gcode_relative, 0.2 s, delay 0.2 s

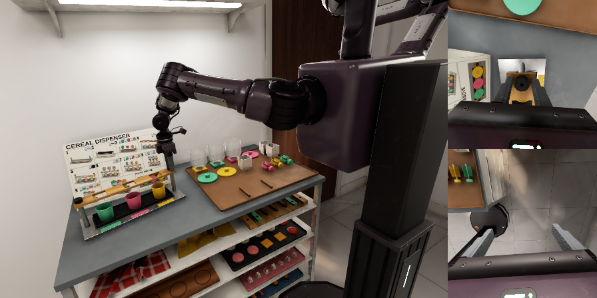R 361 -469 1210, 0 0 -100, 7 -100 0, 110. L 574 425 939, 0 0 -100, -100 -6 0, 37. Base. Camera -354 597 1355, 84 -40 -36, -46 -89 -8

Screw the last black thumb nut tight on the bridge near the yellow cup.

T2 G91 G1 X-0.2 Y0.4 Z0.2 A0.0 B0.1 C11.0 S36.6
